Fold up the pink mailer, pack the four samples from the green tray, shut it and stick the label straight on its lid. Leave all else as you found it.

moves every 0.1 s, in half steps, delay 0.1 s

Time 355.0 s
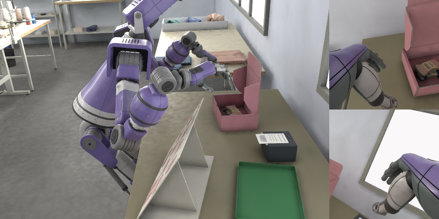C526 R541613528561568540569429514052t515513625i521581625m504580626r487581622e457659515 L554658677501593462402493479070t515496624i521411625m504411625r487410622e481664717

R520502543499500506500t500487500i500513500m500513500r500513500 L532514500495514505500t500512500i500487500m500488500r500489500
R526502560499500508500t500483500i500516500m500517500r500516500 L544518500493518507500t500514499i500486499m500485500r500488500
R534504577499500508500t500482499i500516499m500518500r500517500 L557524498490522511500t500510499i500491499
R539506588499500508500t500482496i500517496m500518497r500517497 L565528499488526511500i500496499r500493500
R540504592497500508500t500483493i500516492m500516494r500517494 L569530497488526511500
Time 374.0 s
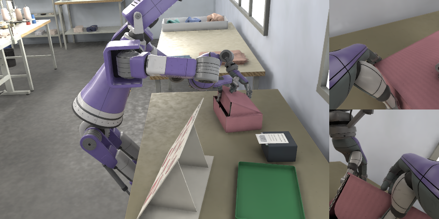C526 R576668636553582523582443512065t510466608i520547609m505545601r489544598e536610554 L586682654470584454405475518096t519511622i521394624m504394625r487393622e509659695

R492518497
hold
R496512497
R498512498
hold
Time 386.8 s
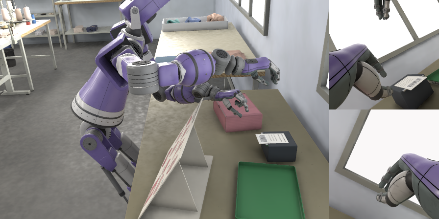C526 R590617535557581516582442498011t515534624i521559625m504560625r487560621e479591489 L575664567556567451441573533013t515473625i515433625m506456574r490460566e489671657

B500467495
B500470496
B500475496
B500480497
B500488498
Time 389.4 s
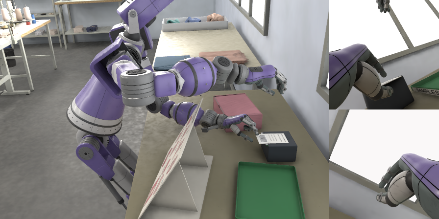C526 R589617515557581515582442496011t515534624i521559625m504560625r487560621e477591469 L582681545563550441454586524013t515473625i515433625m506456574r490460566e483672625

L517500490
L513498492
L509500495e510496499
Le508498503
hold
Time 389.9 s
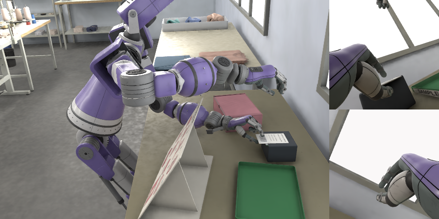C526 R589617515557581515582442496011t515534624i521559625m504560625r487560621e477592469 L586681543563550441455586523013t515473625i515433625m506456574r490460566e487670621

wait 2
Lt500496500i500502500
Lt500494500i500504500
hold
Lt500495500i500504500
Lt499495500i500504500
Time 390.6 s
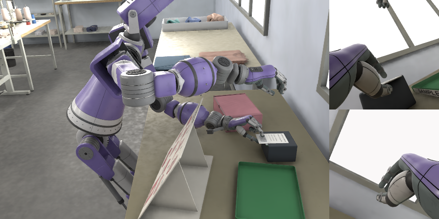C526 R589617515557581515582442496011t515534624i521559625m504560625r487560621e477592469 L586681543563550441454586524007t515468625i515436625m506456574r490460566e487670622

Li500504500
Lt500495500i501505500
Lt500495500i500505500
Lt500495500i500505500
Lt500495500i500505500
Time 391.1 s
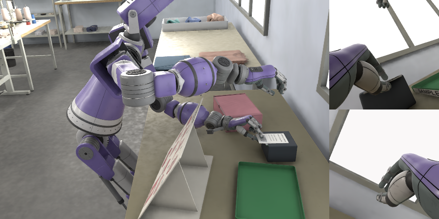C526 R589617515557581515582442496011t515534624i521559625m504560625r487560621e477592469 L586681543563550441454586524000t515462625i516443625m506456574r490460566e487670622

Li501505500
Lt501488495i502512495m500500499r500500499
Lt503476488i505523488m500500497r500500497
Lt505467482i507532481
Lt504470484m500500497r500500497
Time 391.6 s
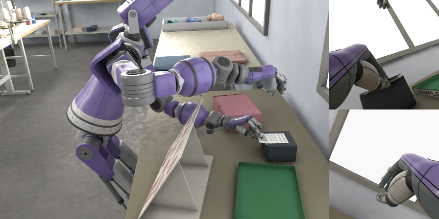C526 R589617515557580515582442496011t515534624i521559625m504560625r487560621e477592469 L586680543564549441455586523000t515457624i516445626m506456573r490460565e487670622

Lm500500497r500500497
Lm500500497r500500497
Lm500500497r500500497
hold
Lm500500497r500499497
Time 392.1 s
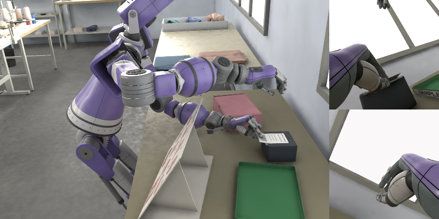C526 R589617515557581515582442496011t515534624i521559625m504560625r487560621e477592469 L586680543564549441455586523000t515456623i516446625m506456568r490460560e487670621

hold
L500502500
L500498500m500500497r500499498
L500490500
L500482500
L500472500
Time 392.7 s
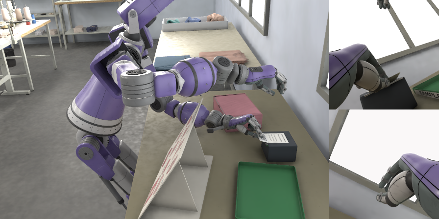C526 R589618515557581515582442496011t515534624i521559625m504560625r487560621e477592469 L587679543564550441455586523000t515456624i516446625m507456564r490458556e487670622

L500464500
L502458500
L504452501
L502442500
L498432500
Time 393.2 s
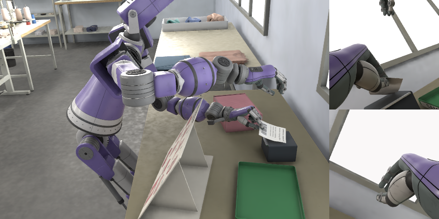C526 R589617515557580515582442496011t515534624i521559625m504560625r487560621e477592469 L587668543563550441454586524000t513455623i516447625m507456563r490458556e489670625

L494432499
L492436499t508473486m500499499r499499500e522492519
L492452501e523492523
L494464501e520492519
Lt510473486e511496510
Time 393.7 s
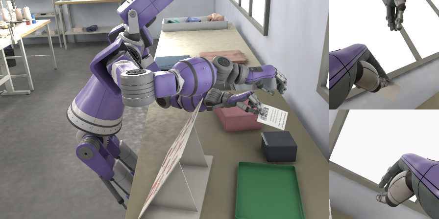C526 R589617515557580515582442496011t515534624i521559625m504560625r487560621e477592469 L585653543563550441454586524000t511454623i517448625m507455562r489457556e495668630

L500494500
L500500500
Lt511473486
L500500502
L499502510498496502500
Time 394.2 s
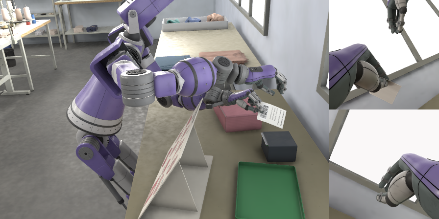C526 R589617515557581515582442496011t515534624i521559625m504560625r487560621e477592469 L585651543563550441454586524000t511454623i517448625m507455562r489457556e496667631

L497502524494494503500e485508508
R501504506498496502500 L494500542489490505500t512473486i506529483e476514517
R502508516496492503500 L494498560483488506500
R502514531493486505500e516498504 L492500576479484509500
R504518543491480509500e523494507 L490500587476480511500
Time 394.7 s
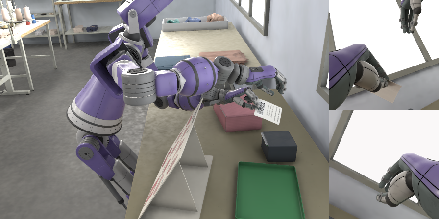C526 R589619517556582515583444500011t515534624i521559625m504560625r487560621e478591469 L584651553566547441449585511000t511454623i517448625m507455562r489457556e491670634

R505526553488474513500e536484515 L489500593476478511500t513473485
R506528559486470512500e540480517 L490500591476480511500
R508530564486468512500e544480520 L490502591474480511500
R508532562486468514500e547478525 L492500590474480511500
R508530564486468514500e553482529 L490498589476480511500
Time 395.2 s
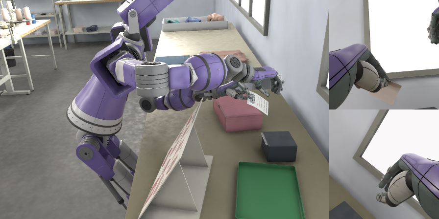C526 R590626532542589518585455528011t515534624i521559625m504560625r487560621e487587473 L581651578572541444441579482000t512454623i517448625m507455562r489457556e474676636

R505532565486468514500 L490500591476480511500
R505532565486468512500 L490500591476478511500t514473486
R508530564486468512500 L490500589476478511500e463502505
R508532564486468514500 L490502587476480511500e470502512
R507530568486466514500 L490502587476480511500e473500506
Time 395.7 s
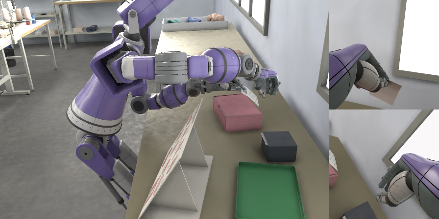C526 R591635549525596516577471557011t515534624i521559625m504560625r487560621e501582482 L579651602578537449439566455000t512454623i517448625m507455562r489457556e462678637

R505532565486468514500 L492508576479482509500t515472485
R506530563486468512500 L492514559483486506500
R505532565486468512500 L495524540489490505500
R505532565486468512500 L497526522494494503500e486500500
R505538565486470512500 L499524510e491500507
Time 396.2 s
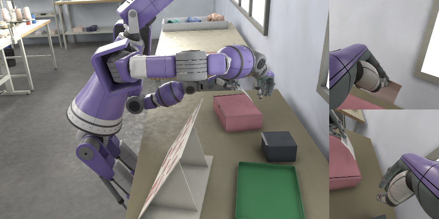C526 R592643566509599508558488580011t515534624i521559625m504560625r487560621e517586495 L577654619582535454442553438000t512454623i517448625m507455562r489457556e455678637

R505544567488474511500 L500518502e495500507
R501554565491480507500
R500564563493488505500 L500504500t516472484i506528483
R499566554496494501500e524526550
R498560546e517522539
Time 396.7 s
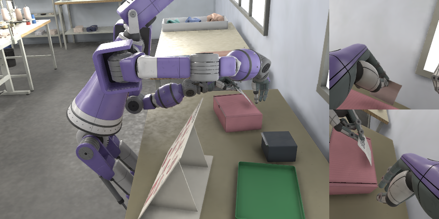C526 R592657583500600500543500590011t515534624i521559625m504560625r487560621e528594513 L577657619582535454442553437000t512455623i517448625m507455562r489457556e454678639

R497548534e511520526
R497532522e506516515
R499514510e505510509
Re502504502 Lt517472485i506528484
hold
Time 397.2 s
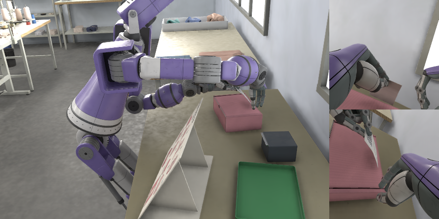C526 R592667590500600500542500591011t515534624i521559625m504560625r487560621e531598519 L577657619582535454442553437000t512454623i517448625m507455562r489457556e454678639

hold
hold
hold
Le503500510
Le506500533
Le511498550
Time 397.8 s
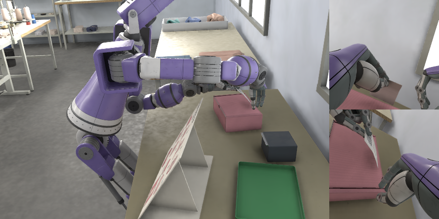C526 R592666590500600500542500591011t515534624i521559625m504560625r487560621e531598519 L577657619582535454442553438000t513455623i517448625m507455562r489457556e454678639

Le516496561
L500500500e519492565
Le523490568
L500502500e516492545
L500504500500498500500e504498513
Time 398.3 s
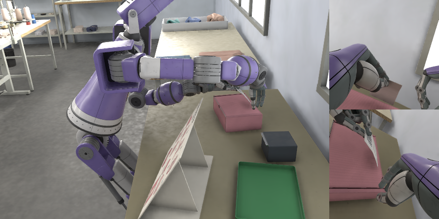C526 R592666590500600500542500591011t515534624i521559625m504560625r487560621e531598519 L577657619582535454443553437000t513455623i517448625m507455562r489457556e458677655

L498508500500494500500e495502491
L494514497500492500500e490504483
L492520499500492500500e488502486
L490524499498492500500e487500494
L486526498e482500496
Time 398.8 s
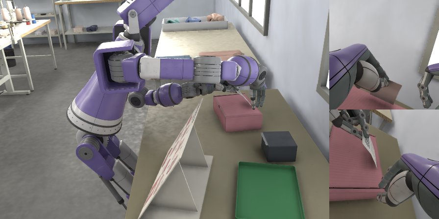C526 R592666590500600500542500591011t515534624i521559625m504560625r487560621e531598519 L576660619584535458446553435000t513455623i517448625m507455562r489457556e457677654

L482530498e480500501
L482532498e482498512
L484528500e487496510
L486526500e486498502
L488522498
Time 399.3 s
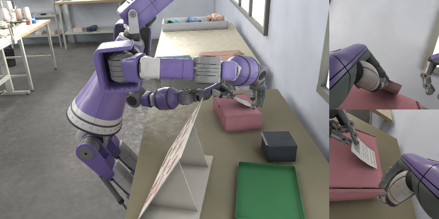C526 R592666590500600500542500591011t515534624i521559625m504560625r487560621e531598519 L572668619585534460447552433000t513455623i517448625m507455562r489457556e452677656

L492516497t517471484
L496512499
hold
hold
L500500500
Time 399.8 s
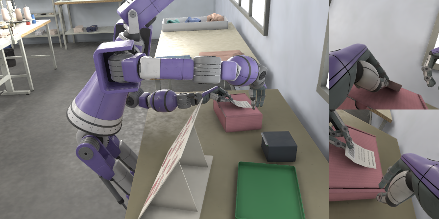C526 R592666590500600500542500591011t515534624i521559625m504560625r487560621e531598519 L570672619585534460447552433000t513455623i517448625m507455562r489457556e450677655

hold
hold
R499502508
R497502520 L498500500
R497506540
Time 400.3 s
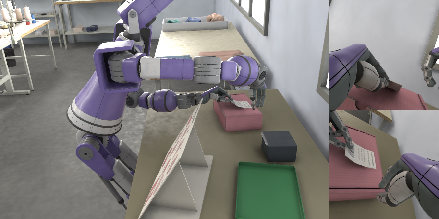C526 R592667590500600500542500591011t515534624i521559625m504560625r487560621e531598520 L570672619585534460447552433000t513455623i517448625m507455562r489457556e450677655

R496508560e512498546 L496500499
R494512578e514500560
R492514590e513504570 L498500500500502500500
R493520580e510516564 L498500500
R495524566e506518557
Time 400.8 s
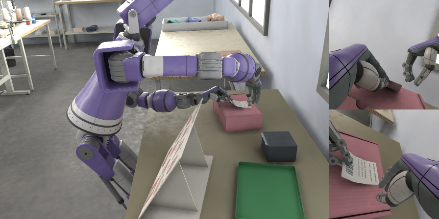C526 R591669607500600500542500591011t515534624i521559625m504560625r487560621e534599532 L569672619585534460447552433000t513455623i517448625m507455562r489457556e449676655

R496530542e503520541
R499530524e502520529
R499530510e500520514
R499524504e499516506
R500514500e501510504
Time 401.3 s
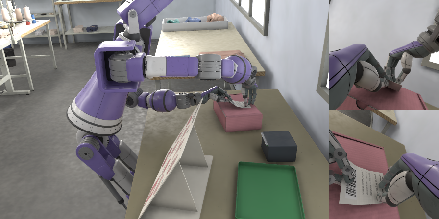C526 R590677617500600499542500591011t515534624i521559625m504560625r487560621e535604543 L569672619585534459447552434000t513455623i517448625m507455562r489457556e449676655

R500514500e500508502
Rt500501500e500508502
R498514498
Rt499502500
hold
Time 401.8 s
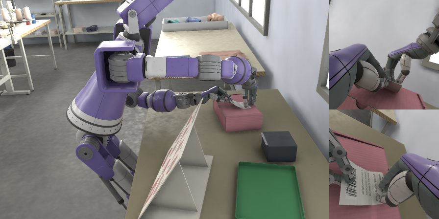C526 R590677618501600500543500591011t515533625i521559625m504559625r487560621e535605543 L569672619585534459447552434000t513455623i517447625m507455562r489457556e449676655

Rt499502500i500500501 Lt513474486i505525486
Lt508488495i502512495
Rt499502499 Lt500501500i500499500
Rt499503499
Ri500501500 Lt500502500i499499500
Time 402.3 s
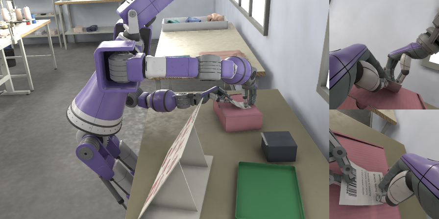C526 R590677618501600500543500590011t515533625i521559626m504559625r487560621e535605543 L569672619585534459447552434000t512455623i517446625m507455562r489457556e449676655

Ri500502500 Lt501502500i499498500
Lt501504500i499496500
Ri500503500 Lt503510501i499492500m500501505r500502504
R498514498 Lt504512501m500501504r500501505
Ri500503501 Lt506513501i500497500m500501508r500501505
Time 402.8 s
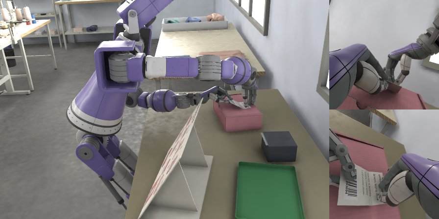C526 R590677618501600500542499591009t515535624i521559625m504560625r487560621e535605543 L569672619585534459447552433000t511459623i516442625m507455563r489457557e449676655

Rt501500500 Lt506510501m500500505r501501506
Lt506507501i500501500
Lt505505501m500500502r500501504
Rm500501501 Lt504503501m499500502
Ri500504501 Lt504502501r500500501
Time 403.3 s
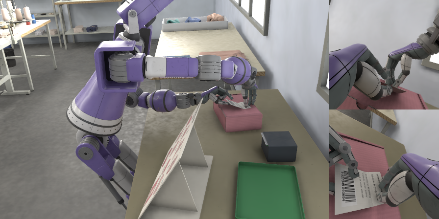C526 R590677618501600500542500591009t514535624i521558625m504559625r487560621e535605543 L569672619585534459447553434009t515471624i516439625m507456571r490460565e449676655

Lt504501501m500500502
Rt502500501 L498500498t503500501m500500502
L496500497t502500501
Ri500504502 L492500497t502499501
Rm500502501 L486500498t501499500
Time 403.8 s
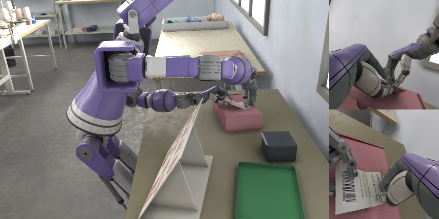C526 R590677618501600500542500591010t515535624i521560625m504559625r487560621e535605543 L569672619585534459447553434007t517470625i516439625m506456574r490460566e449676655

L480500499
Rt501500500 L475498503
L473498508t499499499
Rm499501500 L472498516
Rt500500499i501504500 L470494528t498499500
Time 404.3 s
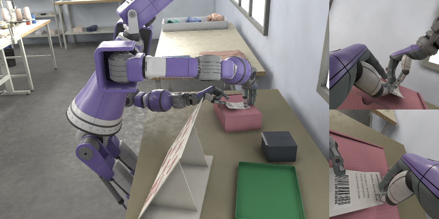C526 R590677618501600500542499591010t516534625i521559626m504560626r487560621e535605543 L563672619585534459447552433006t517469625i516439625m506456574r490460566e444675656

L466486542e466480544
Rt499500499 L467482550
Rt499500500m501500500 L470478555
Rt499501500i500502501m501499500 L480480546
Rt499506499i499498500m501498500 L488486533
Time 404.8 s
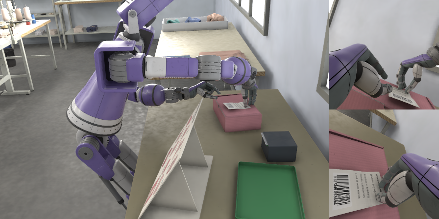C526 R590677618501600500543499591011t516534624i521560625m503560625r487560621e535605543 L554668630585534459447552434005t515468625i516439625m506456574r490460566e434670667

Rt500510497i499495499m500497499r500495500 L493492519
hold
Rt499496501i500502500m500501500r500498500
Ri500503501r500504500
Rm500502501
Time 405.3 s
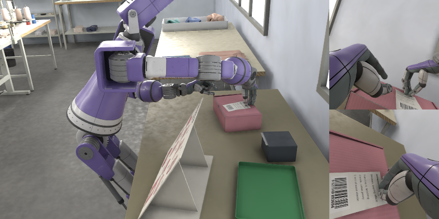C526 R590677618501600501543499590001t516542622i521557624m504558625r487556621e535605543 L553665635585534459447552434005t515468625i516439625m506456574r490460566e432668670

Ri501503502
Rt500495502i501503502
Rt500495502i501504502 L502502500
Rt500495501
Ri500505501
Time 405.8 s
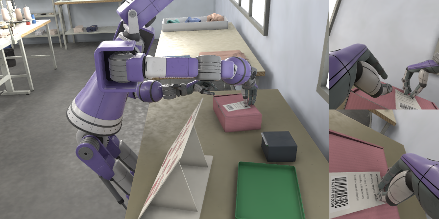C526 R590677618501600501543499590007t515536624i521558625m504560625r487560621e535605543 L553666635585534459447552434005t515468625i516439625m506456574r490460566e432668670

Rt499494501 L502500500
hold
R496512497t499491501i500510501m500504500r500504500
R496506497t500484501i500517501m500510500r500509500
R498500498t500477500i500522499m500515499r500513500
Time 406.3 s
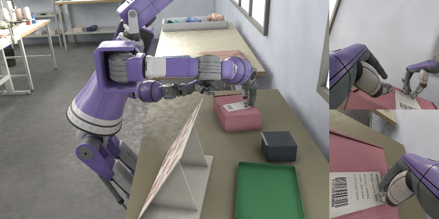C526 R590677618501600500543499590010t515535624i521559625m504560625r487561621e535605543 L553666635585534459447552434005t515468625i516439625m506456574r490460566e432668670

R498494500500494498500t500479500i500521499m500511500
R497490504499490494500t500492499i500515498m500505500
R495492507499486492500t500504500i500499501
R495496509499484490500t500508500i500492501m500499500
R493502509499484490500i500490501
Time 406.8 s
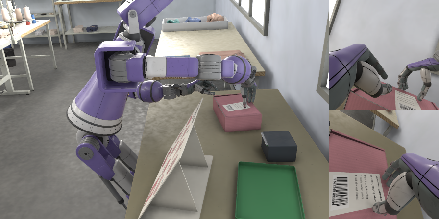C526 R589675619504600500536499593050t515514624i521583624m504574625r487574621e535604542 L553665635585534459447552434005t515468625i516439625m506456574r490460566e432668670

R495500507499486492500
R497500504499490494500
R500502502
R500506500
R500510500
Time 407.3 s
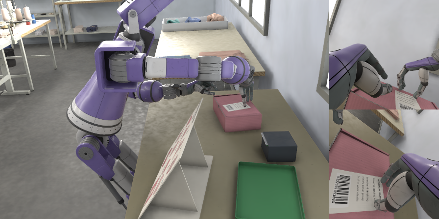C526 R589675620511599500526497596039t515520624i521573625m504573625r487574621e535605542 L553666635585534459447552434005t515468625i516439625m506456574r490460566e432668670

R500514500
R500516500
R500514500
R500516500t500501500
R500516500500504500500t500499500
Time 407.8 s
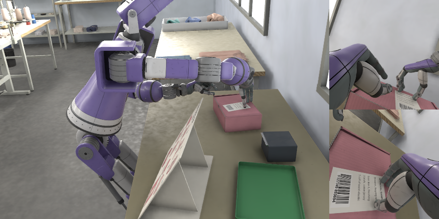C526 R589677620511599500527497596039t515519624i521573625m504573625r487574621e535606543 L553665635585534459447553434005t515468625i516439625m506456574r490460566e432668670

R498516498500506500500t500503500i500498500m500499500e502494502
R498516498500508500500t501508499i500496499m500498499
R498514498502508502500t502511498i500494499m500497499
R500514498502508502500t502510499
R500514502500508500500t502507499i500498500m500499500
